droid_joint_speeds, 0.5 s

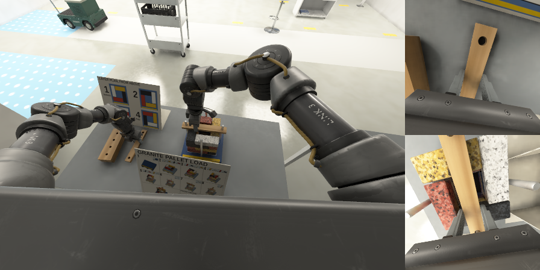R joints 89 -13 -116 65 -66 10 87, 527 50 212, 0 0 -100, -99 11 0, 35. L joints 66 37 -116 56 -46 4 -76, 524 445 15, -1 0 -100, -19 -98 0, 36. Torso joints 917. Base. Camera 118 3 798, 52 2 -86, 4 -100 0

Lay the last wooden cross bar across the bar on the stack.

[0.00, 0.00, 0.00, 0.00, 0.00, 0.00, 0.00, 0.54, 0.00, 0.00, 0.00, 0.00, 0.00, 0.00, 0.00, 1.00, 0.000, 0.000, 0.000, 0.000]
